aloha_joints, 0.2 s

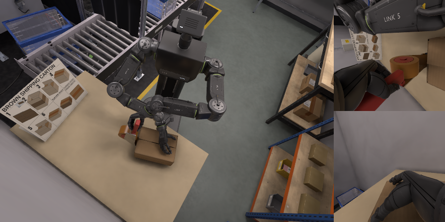R joints 62 23 -96 103 -8 -47 139, 512 108 901, 19 77 -61, 98 -10 18, 81, tips 18 -11 102, 18 88 105, 3 90 105, -11 89 102, -23 85 87. L joints 95 11 -94 97 64 -53 -31, 529 -127 1042, 76 3 -65, 25 91 33, 14, tips 21 -27 104, 16 -56 106, 3 -50 105, -10 -43 100, -23 -47 92. Torso joints 727. Base. Camera 898 -32 1972, -50 4 -87, -23 96 18
[1.664, 0.194, -1.633, 1.699, 1.112, -0.933, -0.544, 0.17, 0.021, -0.027, 0.104, 0.016, -0.056, 0.106, 0.003, -0.050, 0.105, -0.010, -0.043, 0.100, -0.023, -0.047, 0.092, 1.076, 0.406, -1.670, 1.800, -0.145, -0.814, 2.419, 1.00, 0.018, -0.011, 0.102, 0.018, 0.088, 0.105, 0.003, 0.090, 0.105, -0.011, 0.089, 0.102, -0.023, 0.085, 0.087, 0.727, 0.000, 0.000, 0.000]

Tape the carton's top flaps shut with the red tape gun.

[1.675, 0.188, -1.638, 1.691, 1.129, -0.946, -0.555, 0.01, 0.012, -0.065, 0.080, 0.016, -0.025, 0.091, 0.004, -0.042, 0.101, -0.010, -0.043, 0.100, -0.023, -0.047, 0.092, 1.070, 0.400, -1.672, 1.788, -0.150, -0.808, 2.422, 0.90, 0.010, -0.006, 0.102, 0.017, 0.090, 0.104, 0.003, 0.090, 0.105, -0.012, 0.085, 0.104, -0.025, 0.078, 0.090, 0.727, 0.000, 0.000, 0.000]
